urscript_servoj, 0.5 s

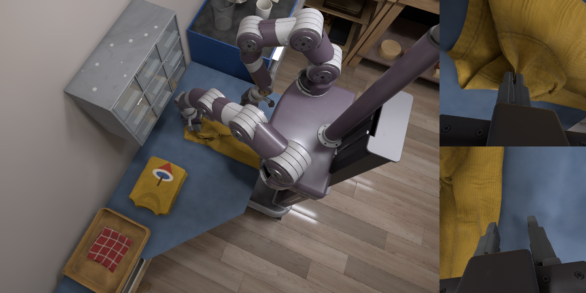R joints -11 41 56 110 -4 -47 -5, 298 -130 871, 32 11 -94, 33 -94 0, 41. L joints -19 81 21 42 2 51 -53, 468 39 814, -26 6 -96, -91 -33 23, 3. Torso joints 847. Base. Camera 164 445 1957, 13 -30 -94, -91 -41 0
servoj([-0.2005, 0.7101, 0.9693, 1.9285, -0.0650, -0.8170, -0.0836]) # right
rq_move(144) # right
servoj([-0.3367, 1.4066, 0.3749, 0.7313, 0.0402, 0.8966, -0.9312]) # left
rq_move(248) # left
set_torso([0.847])
set_base([0.000, 0.000, 0.0000])

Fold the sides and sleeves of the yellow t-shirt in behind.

servoj([-0.2003, 0.7010, 0.9674, 1.9373, -0.0655, -0.8149, -0.0833]) # right
servoj([-0.3679, 1.4122, 0.3100, 0.7923, -0.0261, 0.9039, -0.9273]) # left
rq_move(244) # left
set_torso([0.845])
